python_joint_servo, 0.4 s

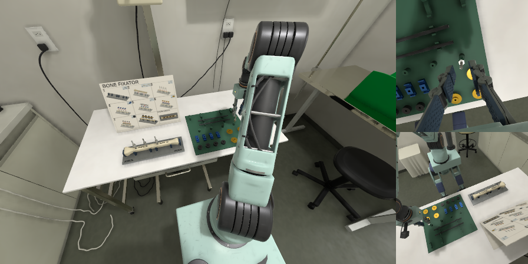R joints 27 39 -2 83 1 57 -29, 528 -275 880, 0 -1 -100, -1 -100 1, 29. Torso joints 289. Base. Camera -5 115 1421, 62 -16 -76, -26 -97 0
arm.servo_j([0.477, 0.687, -0.036, 1.455, 0.018, 0.996, -0.509])
arm.gripper.move(0.029)
torso.move(0.289)
base.move(0.000, 0.000, 0.000)

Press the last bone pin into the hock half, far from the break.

arm.servo_j([0.460, 0.711, -0.045, 1.524, 0.006, 0.874, -0.491])
